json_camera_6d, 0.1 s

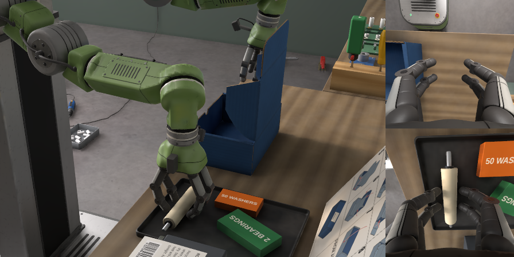R -21 153 1079, -1 89 46, 91 20 -36, 34, tips 18 -24 147, 18 26 147, -18 26 146, -18 -26 147. L 169 -149 1478, -17 84 51, 37 -43 82, 53, tips 19 35 147, 18 -34 147, -18 -34 147, -18 34 147. Base. Camera 1409, 1 -89 -46
{"right": {"position": [-0.021, 0.153, 1.079], "rotation": [0.413, -0.416, 0.810, 0.911, 0.199, -0.362], "gripper": 0.034, "thumb": [0.018, -0.024, 0.147], "index": [0.018, 0.026, 0.147], "middle": [-0.018, 0.026, 0.146], "ring": [-0.018, -0.026, 0.147]}, "left": {"position": [0.169, -0.149, 1.478], "rotation": [-0.912, -0.328, 0.245, 0.375, -0.426, 0.823], "gripper": 0.053, "thumb": [0.019, 0.035, 0.147], "index": [0.018, -0.034, 0.147], "middle": [-0.018, -0.034, 0.147], "ring": [-0.018, 0.034, 0.147]}, "base": [0.000, 0.000, 0.000]}

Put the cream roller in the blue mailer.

{"right": {"position": [-0.021, 0.153, 1.079], "rotation": [0.413, -0.416, 0.810, 0.911, 0.197, -0.363], "gripper": 0.024, "thumb": [0.018, -0.018, 0.147], "index": [0.018, 0.020, 0.147], "middle": [-0.018, 0.021, 0.146], "ring": [-0.018, -0.021, 0.147]}, "left": {"position": [0.169, -0.149, 1.478], "rotation": [-0.912, -0.327, 0.246, 0.375, -0.425, 0.824], "gripper": 0.053, "thumb": [0.019, 0.035, 0.147], "index": [0.018, -0.035, 0.147], "middle": [-0.018, -0.035, 0.147], "ring": [-0.018, 0.034, 0.147]}, "base": [0.000, 0.000, 0.000]}
